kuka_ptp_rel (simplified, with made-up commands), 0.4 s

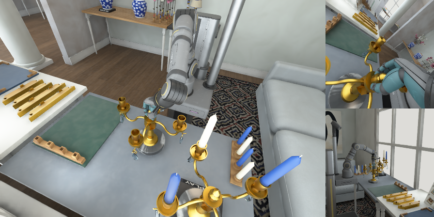R joints 14 19 23 99 -33 91 141, 414 -52 191, 0 0 -100, -55 -83 0, 21, tips 13 22 105, 20 55 106, 5 56 105. Torso joints 494. Base. Camera 812 114 656, -69 -20 -70, -34 94 7

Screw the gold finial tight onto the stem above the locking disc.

PTP_REL {A1 2.28, A2 -13.75, A3 2.35, A4 16.68, A5 -8.48, A6 -21.10, A7 -25.69}
GRIP(27.7)
SET_thumb({thumb_x -0.4, thumb_y -6.7, thumb_z 0.7})
SET_index({index_x 0.7, index_y 5.8, index_z 0.7})
SET_middle({middle_x -0.1, middle_y 5.1, middle_z 0.7})
